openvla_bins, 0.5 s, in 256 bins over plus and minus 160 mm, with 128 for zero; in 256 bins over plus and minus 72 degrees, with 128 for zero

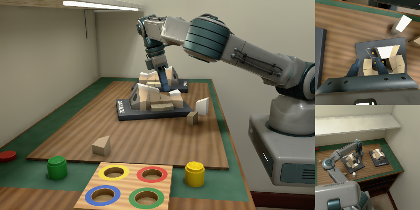R 28 -69 1073, 26 92 29, 14 26 -95, 46. Base. Camera 334, 0 -95 -30

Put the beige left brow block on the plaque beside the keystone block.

144 123 82 111 53 112 107 128 128 128
